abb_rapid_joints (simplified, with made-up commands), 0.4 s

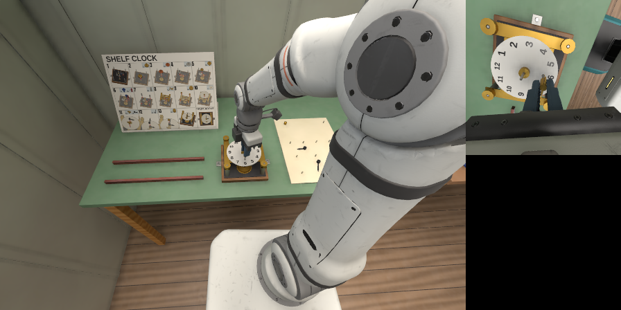R joints -18 3 130 0 47 86, 399 108 120, 0 0 -100, -93 -37 0, 10. Torso joints 410. Camera -2 150 625, 60 0 -80, 0 -100 0
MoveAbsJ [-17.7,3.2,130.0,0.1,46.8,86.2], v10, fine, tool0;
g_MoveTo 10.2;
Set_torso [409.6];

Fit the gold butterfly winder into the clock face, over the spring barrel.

MoveAbsJ [-17.6,4.2,131.1,-0.1,44.2,86.8], v30, fine, tool0;
g_MoveTo 0.0;
